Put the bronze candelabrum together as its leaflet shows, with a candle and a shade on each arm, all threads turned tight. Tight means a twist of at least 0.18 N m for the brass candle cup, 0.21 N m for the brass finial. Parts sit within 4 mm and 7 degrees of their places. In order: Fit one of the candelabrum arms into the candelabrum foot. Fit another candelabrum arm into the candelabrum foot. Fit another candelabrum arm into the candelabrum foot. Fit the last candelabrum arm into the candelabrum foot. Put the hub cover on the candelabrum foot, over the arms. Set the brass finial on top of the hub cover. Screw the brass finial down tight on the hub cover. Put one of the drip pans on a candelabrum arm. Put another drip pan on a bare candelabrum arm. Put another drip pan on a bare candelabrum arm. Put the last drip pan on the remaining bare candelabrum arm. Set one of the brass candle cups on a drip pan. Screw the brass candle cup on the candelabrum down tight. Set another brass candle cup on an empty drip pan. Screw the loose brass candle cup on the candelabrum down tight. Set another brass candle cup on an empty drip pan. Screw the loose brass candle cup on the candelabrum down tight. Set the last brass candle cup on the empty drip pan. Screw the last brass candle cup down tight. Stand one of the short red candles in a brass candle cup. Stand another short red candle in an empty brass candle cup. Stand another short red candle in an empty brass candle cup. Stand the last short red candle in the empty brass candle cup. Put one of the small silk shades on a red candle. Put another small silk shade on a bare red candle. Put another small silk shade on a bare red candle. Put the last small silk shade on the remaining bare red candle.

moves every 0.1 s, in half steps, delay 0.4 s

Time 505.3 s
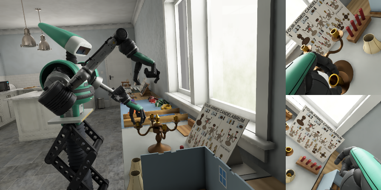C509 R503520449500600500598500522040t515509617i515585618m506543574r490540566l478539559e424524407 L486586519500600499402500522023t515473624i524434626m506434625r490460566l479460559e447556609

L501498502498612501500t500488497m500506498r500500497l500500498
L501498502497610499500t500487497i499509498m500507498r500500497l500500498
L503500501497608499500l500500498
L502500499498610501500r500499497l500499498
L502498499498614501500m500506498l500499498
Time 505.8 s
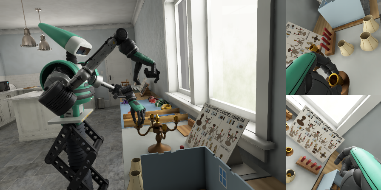C509 R503520449500600500598500522040t515509617i515585618m506543574r490540566l478539559e424524407 L486587519500600501450499586021t516471623i524435625m506435625r490460561l479460555e449545620

L502500499498614501500
L502500499500614500500t499489497i498507498m500505498r499499499l500499499
L502500499500612500500l500499499
L502500499500604500500t499490497r499498499e530470404
L501500497500590500500t499492498i499506499m500504499
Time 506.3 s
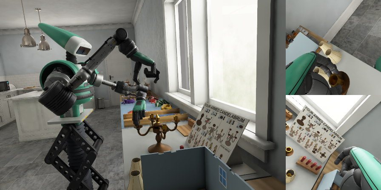C509 R503520449500600500598500522040t515509617i515585618m506543574r490540566l478539559e424524407 L486587519500600500544500590021t516471624i525435625m506435625r491459557l479459552e457542608

L500498500503562501500t500497499i500502499m500501499r501500500
L500498500503534501500t500501500i500499500m500499500r500501500e507480467
L500500500500516500500t500501500i500499500m500499500
Lt500502500i500498500m500498500
Lt500502500i500498500m500498500
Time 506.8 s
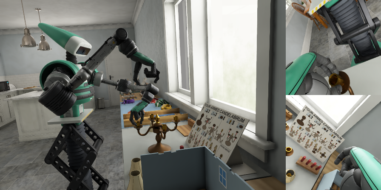C509 R503520449500600500598500522040t515509617i515585618m506543574r490540566l478539559e424524407 L486587519500600499598500522022t516471624i524435626m506435625r490457556l478458551e463536587

Lt500505500i500495500m500495500r500500501l500501501
Lt499504500r500501502l500500503
Lr500501506l500501503
L500500500500498500500t499502500r500501504l501503504
L500498500500494500500l501502505
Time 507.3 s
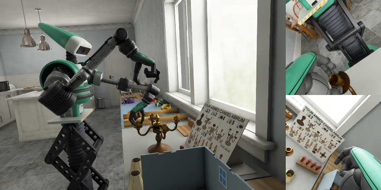C509 R503520449500600500598500522040t515509617i515585618m506543574r490540566l478539559e424524407 L486587519500600500599500512028t517474624i524431626m506432625r490459556l478458551e464534585

L500498500500484500500r500499504
L500500500500450500500r500500504l500499503
L498500501500416500500r500500503l500500502e487518578
L499500503500396500500r500500502
L499498503500392500500
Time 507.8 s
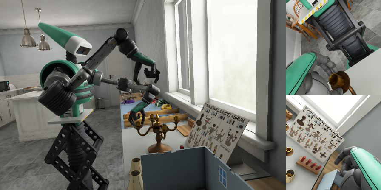C509 R503520449500600500598500522040t515509617i515585618m506543574r490540566l478539559e424524407 L486587519500600500599500515035t516478624i524428626m506428625r490460562l479461557e464535586

L499500503500390500500
L498498501498390501500e464506591
L497498499497392499500
L496498501497396499500
L496498501500396500500e465524537
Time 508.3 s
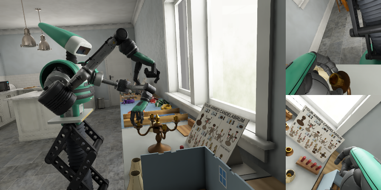C509 R503520449500600500598500522040t515509617i515585618m506543574r490540566l478539559e424524407 L486587519500600501559499580036t515479624i524428626m506428625r490460566l478461560e458540608

L497500499500394500500
L499500498500392500500
L499498498500392500500
L499498498500390500500
L501500497502390499500t500500501i500503500m500501501
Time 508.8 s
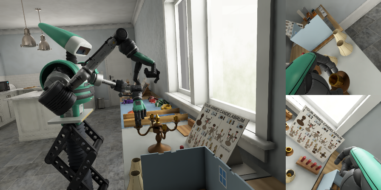C509 R503520449500600500598500522040t515509617i515585618m506543574r490540566l478539559e424524407 L486587519500600501469499595036t515479624i524428626m506428625r490460566l478461560e449543621

L501500497502398499500t500496501i500506500m500504501
L499500498503410498500i500506500m500505500
L498500501504436499500t500494500i500506500m500506500
L498500501503464501500t499497500i499502500m500502500
L498500501503490501500t500495499i499503499m500503499r500500499l500500499
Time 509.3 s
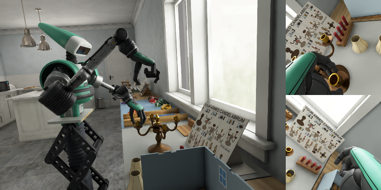C509 R503520449500600500598500522040t515509617i515585618m506543574r490540566l478539559e424524407 L486587519499600499404500528035t515479624i524429626m506429626r490460566l478461560e449554609

L498502501503508501500t500491497i499505498m500505497r500500497l501500497
L498502501501544502500t501489497i499506498m500505498e503482541
L498500501500580500500t501489497i499506498m500505498r500500497l501499497
L499500503498602501500t501486496i499508498m500507498r500500497l501499497
L499500503498608501500r500500497
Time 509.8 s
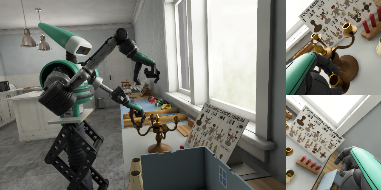C509 R503520449500600500598500522040t515509617i515585618m506543574r490540566l478539559e424524407 L486587519500600500400500491023t515473625i524435626m506434626r490460565l478461559e449557600

L500500500498608501500t500485496i499509498m500508498r500500497l500500498e498452563
L500498500498608501500t500486496r500499497l500500498
L500498500498608501500
L503500501497608499500t500488497i499507498m500506498r500499498l500499498
L503500501497608499500t500489497i499506498m500505498r500499498
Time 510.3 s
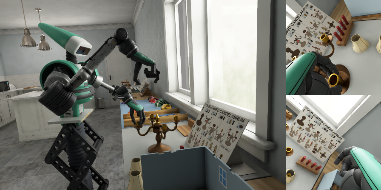C509 R503520449500600500598500522040t515509617i515585618m506543574r490540566l478539559e424524407 L486587519500600501421499562021t516471624i524435625m506434625r490460560l479460555e448548618

L504500499498608501500t500490497m500504498
L503500498498608501500i499505499r499499499l500499499
L503500498498608501500t499490498r499499499
L503498498498602501500t498488497i499507498
L501498497500592500500t497490497i499507498
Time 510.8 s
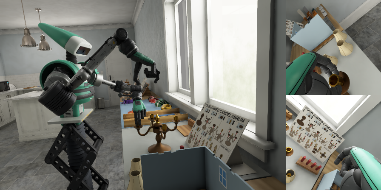C509 R503520449500600500598500522040t515509617i515585618m506543574r490540566l478539559e424524407 L486587519501600501506499600021t516472624i524436625m506435625r490458557l479459552e454540616

L501500497500566500500t498496499i499503499m500502499
L501500497501538502500t498501500i500501500m500499500
L502498499501518502500t497501500i500499500m500498500
Lt498501500i500499500m500497500
Lt499502500i500498500m500497500
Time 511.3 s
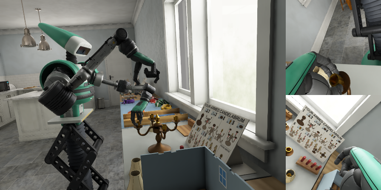C509 R503520449500600500598500522040t515509617i515585618m506543574r490540566l478539559e424524407 L486587519500600499580500560022t520472624i524435626m506436625r490457556l478458551e461539598

L498500501t499505500i500496500m500495501r500500501l500500501
Lt498504500i500495499r500501502l500501501
Lm500497500r500502506l501502505
Lt498501500i500499500r500501504l500501503
L501500502500494500500m500499500l501501505
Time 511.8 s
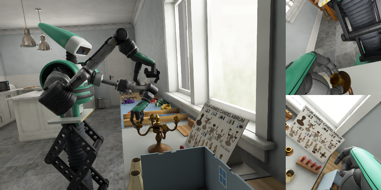C509 R503520449500600500598500522040t515509617i515585618m506543574r490540566l478539559e424524407 L486587519499600500586501550028t518475624i524431626m506432625r490457556l478458551e462538595

L499500503500486500500r500500502l501501504
L499500503500458500500l501501504e490504543
L499500503502428499500r500500502l500500502
L498500504500410500500r500500502
L498500504499408498500r500500502
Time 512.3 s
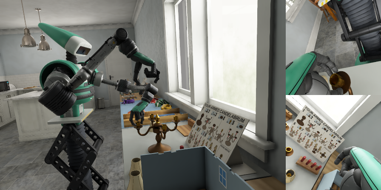C509 R503520449500600500598500522040t515509617i515585618m506543574r490540566l478539559e424524407 L486587519499600500585500553035t515478624i524428626m506428625r490459561l478460557e461538596

L498498501499406498500r500500502
L497498499498406501500
L497500499498406501500
L498500501500406500500t500499500i500503500m500502500
L497498499500410500500t500493500i500508500m500507500
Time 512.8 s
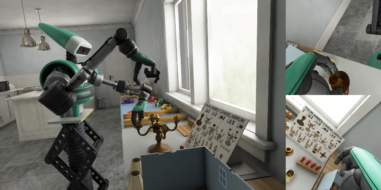C509 R503520449500600500598500522040t515509617i515585618m506543574r490540566l478539559e424524407 L486587520500600501533499594035t515478624i524428626m506428625r490459565l478461559e454541614

L497500499498416501500t500488500i500512500m500512500e489514502
L500500500500436500500t500495499i499503499m500502499
L500500500500462500500t501487496i498506497m499506497r500500498l501500498
L501500502500484500500t504476491i497511496m499511494r500500497
Lt504475491i498512496m499513495r500500497l501500497
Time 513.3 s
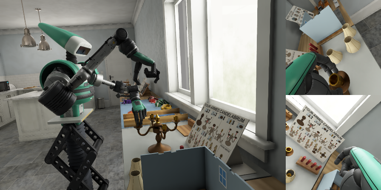C509 R503520449500600500598500522040t515509617i515585618m506543574r490540566l478539559e424524407 L486587519500600500453500588026t515474624i524433626m506432625r490459566l478461559e449543622

Lt505474490i498513496m500514495r500500497
Lm500514494r500500497l501500498
L503500501502528499500r500500497l500500498
L504500499502562499500l500500498
L504498499500582500500r500499497l500500498
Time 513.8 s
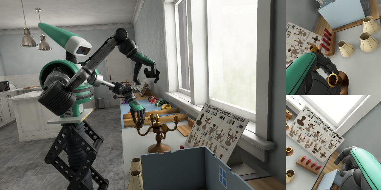C509 R503520449500600500598500522040t515509617i515585618m506543574r490540566l478539559e424524407 L485587519500600499433500575021t514470623i524436625m506434625r490459563l479461557e448545621

L503498498498586501500
L502498496498588501500t498474490i498514495m500510496r500499498l500499498
L499498496500586500500t494475490i498515495r500499498
L498498497499562498500
L498498497498530501500t493478492i499513496m500506497l500499499
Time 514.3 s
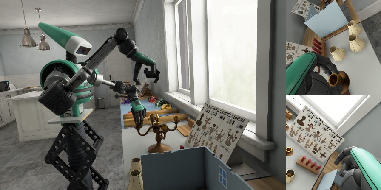C509 R503520449500600500598500522040t515509617i515585618m506543574r490540566l478539559e424524407 L486587520500600501471499596019t521470624i524435625m506436624r490459558l479461553e451540621

L496498498500506500500t495491498i500505499m500502499
L496498498500496500500t499500500i500499500m500499500r500500501l500500501
L496498498500494500500t499501500m500498500l500501501
Lt499501500i500498500m500497500
Lt499501500i500497500m500497500
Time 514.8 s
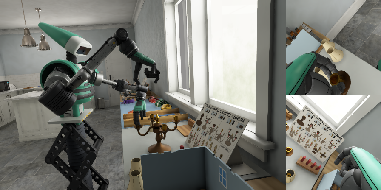C509 R503520449500600500598500522040t515509617i515585618m506543574r490540566l478539559e424524407 L487587519500600500521500598018t525470623i523435625m505438624r490458556l478459551e455539615

Lt499504500i500495500m500495500
Lt494506500m501494501r500500503l500500503
Lt491505500m501495501r500501504l501500503
Lt493502500m501497501
L499500503500494500500r500500502l500500502
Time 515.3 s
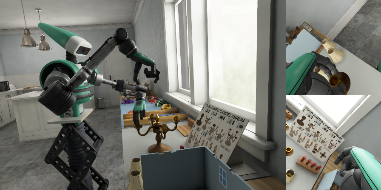C509 R503520449500600500598500522040t515509617i515585618m506543574r490540566l478539559e424524407 L486587519500600500518500598026t525474624i523431625m505434624r490458557l478460552e454539616

L499498506500486500500t498500500m500499500r500500502
L500500507500460500500m500499500l500500502
L501500504500432500500r500500502
L497500502500416500500r500500502l500500502
L496498501500412500500t500499500i500501500m500501500r500501503l501501502
